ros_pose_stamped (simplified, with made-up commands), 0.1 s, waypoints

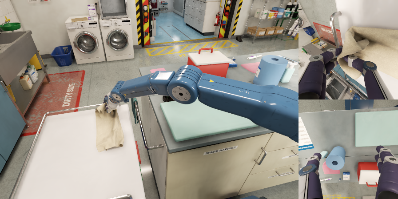R 546 -225 422, 0 0 -100, 0 100 0, 126, tips 0 -75 146, 12 74 147, -12 74 147. L 638 769 87, 56 38 -74, -82 10 -57, 0, tips 0 -4 141, 12 -17 145, -12 -16 146. Camera -136 678 676, 79 -15 -59, -21 -98 -3
right_pose: {position: {x: 0.5465, y: -0.2250, z: 0.4221}, orientation: {x: 0.000, y: -1.000, z: 0.000, w: 0.002}}
right_gripper: {position: 0.1261}
right_thumb: {thumb_x: 0.0000, thumb_y: -0.0749, thumb_z: 0.1456}
right_index: {index_x: 0.0115, index_y: 0.0737, index_z: 0.1467}
right_middle: {middle_x: -0.0115, middle_y: 0.0737, middle_z: 0.1467}
left_pose: {position: {x: 0.6381, y: 0.7695, z: 0.0867}, orientation: {x: -0.667, y: 0.651, z: -0.072, w: 0.354}}
left_gripper: {position: 0.0000}
left_thumb: {thumb_x: 0.0000, thumb_y: -0.0045, thumb_z: 0.1413}
left_index: {index_x: 0.0115, index_y: -0.0172, index_z: 0.1450}
left_middle: {middle_x: -0.0115, middle_y: -0.0164, middle_z: 0.1456}

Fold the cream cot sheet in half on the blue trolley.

right_pose: {position: {x: 0.5468, y: -0.2246, z: 0.4228}, orientation: {x: 0.000, y: -1.000, z: 0.000, w: 0.001}}
left_pose: {position: {x: 0.6380, y: 0.7693, z: 0.0863}, orientation: {x: -0.668, y: 0.651, z: -0.078, w: 0.351}}
left_thumb: {thumb_x: 0.0000, thumb_y: -0.0075, thumb_z: 0.1373}
left_index: {index_x: 0.0115, index_y: -0.0087, index_z: 0.1420}
left_middle: {middle_x: -0.0115, middle_y: -0.0064, middle_z: 0.1416}
